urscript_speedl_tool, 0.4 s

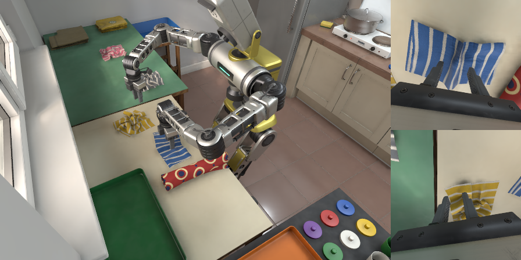R -296 821 1028, 0 100 0, 76 0 -66, 29. L -117 880 776, 1 100 0, 41 0 -91, 54. Base. Camera 919, 0 72 70, 100 0 0

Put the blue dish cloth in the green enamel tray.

speedl(in_tool([0.000, 0.000, 0.000, 0.00, 0.00, 0.00]), a=5) # right
rq_move(188) # right
speedl(in_tool([0.005, 0.000, 0.012, 0.00, 0.00, 0.00]), a=5) # left
rq_move(148) # left
set_base([0.000, 0.000, 0.000])
